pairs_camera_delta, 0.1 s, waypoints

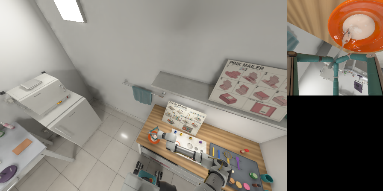R 54 412 1083, -70 8 71, -51 64 -57, 7, tips 0 -12 166, 5 6 166, -6 7 166. Base. Camera 1163, 0 -67 -74

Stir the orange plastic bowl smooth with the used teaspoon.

position x=-12 y=+23 z=-21 rotation rx=+0.0 ry=+0.2 rz=-0.2 grip=-7 thumb thumb_x=+0 thumb_y=+5 thumb_z=-2 index index_x=-2 index_y=-4 index_z=-2 middle middle_x=+2 middle_y=-5 middle_z=-3 | base forward=+0 left=+0 turn_left=+0.0
